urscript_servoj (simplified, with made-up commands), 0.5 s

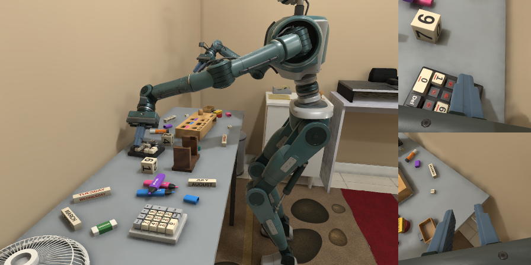R joints 30 41 -6 98 -100 83 -37, 535 -266 209, 43 63 -64, 82 -57 0, 29. L joints 68 33 -83 45 -143 87 111, 580 490 50, -2 71 -71, 100 2 -1, 0. Torso joints 394. Base. Camera 163 1322 426, 21 -91 -35, -98 -22 0
right: servoj([0.5264, 0.7215, -0.0992, 1.7028, -1.7538, 1.4446, -0.6442])
right: rq_move(188)
left: servoj([1.1807, 0.5813, -1.4554, 0.7822, -2.4923, 1.5148, 1.9347])
left: rq_move(255)
set_torso([0.394])
set_base([0.000, 0.000, 0.0000])

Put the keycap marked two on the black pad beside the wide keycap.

right: servoj([0.5365, 0.7167, -0.1086, 1.6961, -1.7598, 1.4461, -0.6415])
left: servoj([1.1622, 0.4879, -1.4516, 0.5956, -2.4857, 1.4596, 1.9295])
set_base([0.000, 0.000, 0.0001])
